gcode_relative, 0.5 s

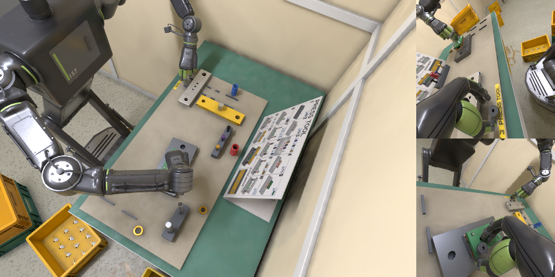R 508 -115 89, 0 1 -100, -65 76 1, 37, tips 15 21 124, 24 72 125, 6 73 125, -10 40 66, -21 39 60. L 303 328 44, 0 0 -100, -34 94 0, 36, tips 15 -21 125, 24 -72 126, 6 -72 125, -10 -40 66, -21 -39 60. Base. Camera 719 -380 972, -16 44 -88, 89 46 7

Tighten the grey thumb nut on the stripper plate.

T1 G91 G1 X0.1 Y0.4 Z0.4 A0.1 B-0.1 C26.9 S37.1
T2 G91 G1 X-0.1 Y0.4 Z-0.1 A0.0 B0.0 C0.0 S36.1
